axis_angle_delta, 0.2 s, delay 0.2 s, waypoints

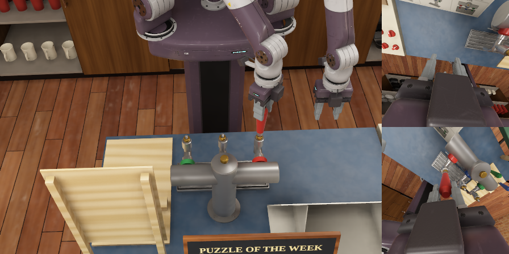R 385 122 374, 0 -2 -100, 78 -63 1, 30. L 352 316 317, -1 0 -100, -1 -100 0, 44. Base. Camera 1235 -33 1326, -64 -4 -76, 0 100 -5

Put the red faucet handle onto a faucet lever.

right position: 0.1 -0.1 0.0; rotation: 0.00 -0.02 -1.00 52.4; gripper: 0.0
left position: 0.0 0.0 0.0; rotation: 0.31 -0.27 -0.91 0.9; gripper: 4.4
base: 0.1 0.0 0.1
